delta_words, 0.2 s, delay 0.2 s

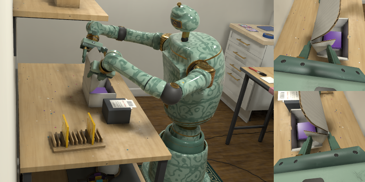R -165 665 1697, 0 69 -73, -92 -28 -26, 47. L -114 665 1516, -39 68 62, 92 28 27, 47. Base. Camera 828, 6 43 90, 99 -13 0

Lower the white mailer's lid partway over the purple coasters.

R right 34 down 14 away 8 tipnear 3 tipleft 11 close 5 L right 32 down 13 away 10 tipnear 3 tipleft 10 close 5 B500500500
